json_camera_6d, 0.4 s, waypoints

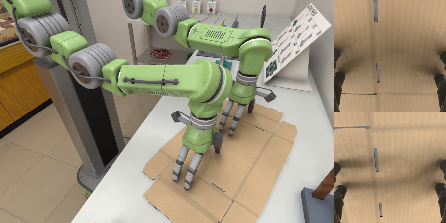R 85 141 537, 3 78 62, 65 -49 58, 126, tips 18 -74 147, 18 74 147, -18 74 147, -18 -74 147. L 241 24 678, 3 78 62, -66 49 -58, 126, tips 18 74 147, 18 -74 147, -18 -74 147, -18 74 147. Base. Camera 1319, -3 -78 -62
{"right": {"position": [0.085, 0.141, 0.537], "rotation": [-0.757, -0.389, 0.525, 0.653, -0.486, 0.581], "gripper": 0.126, "thumb": [0.018, -0.074, 0.147], "index": [0.018, 0.074, 0.147], "middle": [-0.018, 0.074, 0.147], "ring": [-0.018, -0.074, 0.147]}, "left": {"position": [0.241, 0.024, 0.678], "rotation": [0.755, 0.394, -0.524, -0.655, 0.486, -0.578], "gripper": 0.126, "thumb": [0.018, 0.074, 0.147], "index": [0.018, -0.074, 0.147], "middle": [-0.018, -0.074, 0.147], "ring": [-0.018, 0.074, 0.147]}, "base": [0.000, 0.000, 0.000]}

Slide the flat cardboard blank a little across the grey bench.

{"right": {"position": [0.084, 0.151, 0.551], "rotation": [-0.759, -0.380, 0.528, 0.650, -0.489, 0.582], "gripper": 0.126, "thumb": [0.018, -0.074, 0.147], "index": [0.018, 0.074, 0.147], "middle": [-0.018, 0.074, 0.147], "ring": [-0.018, -0.074, 0.147]}, "left": {"position": [0.239, 0.035, 0.692], "rotation": [0.758, 0.384, -0.527, -0.652, 0.487, -0.581], "gripper": 0.126, "thumb": [0.018, 0.074, 0.147], "index": [0.018, -0.074, 0.147], "middle": [-0.018, -0.074, 0.147], "ring": [-0.018, 0.074, 0.147]}, "base": [0.000, 0.000, 0.000]}
